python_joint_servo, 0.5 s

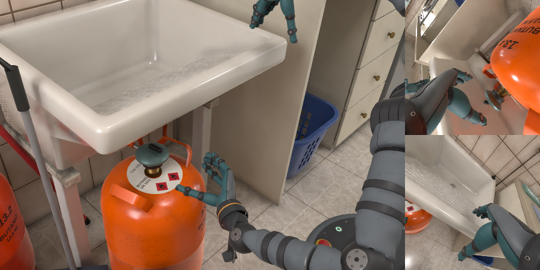R joints 121 1 -78 79 -98 100 -103, 432 88 838, 0 0 -100, 100 0 0, 96, tips 15 -12 123, 21 106 124, 4 106 125, -13 107 122, -28 104 102. L joints -36 53 10 96 4 36 -51, 420 358 541, 98 18 6, -19 98 7, 96, tips 15 12 123, 21 -103 125, 4 -106 125, -13 -107 122, -27 -101 104. Torso joints 371. Camera -85 886 1234, 54 -58 -61, -72 -70 4
right.servo_j([2.112, 0.015, -1.366, 1.378, -1.713, 1.749, -1.801])
right.gripper.move(0.096)
right.move_thumb(0.015, -0.012, 0.123)
right.move_index(0.021, 0.106, 0.124)
right.move_middle(0.004, 0.106, 0.125)
right.move_ring(-0.013, 0.107, 0.122)
right.move_little(-0.028, 0.104, 0.102)
left.servo_j([-0.633, 0.923, 0.170, 1.679, 0.061, 0.636, -0.896])
left.gripper.move(0.096)
left.move_thumb(0.015, 0.012, 0.123)
left.move_index(0.021, -0.103, 0.125)
left.move_middle(0.004, -0.106, 0.125)
left.move_ring(-0.013, -0.107, 0.122)
left.move_little(-0.027, -0.101, 0.104)
torso.move(0.371)

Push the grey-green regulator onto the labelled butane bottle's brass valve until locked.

right.servo_j([2.112, 0.015, -1.367, 1.378, -1.714, 1.748, -1.801])
left.servo_j([-0.660, 0.914, 0.188, 1.694, 0.060, 0.641, -0.903])
left.move_thumb(0.015, 0.013, 0.122)
left.move_index(0.021, -0.106, 0.124)
left.move_little(-0.028, -0.104, 0.103)
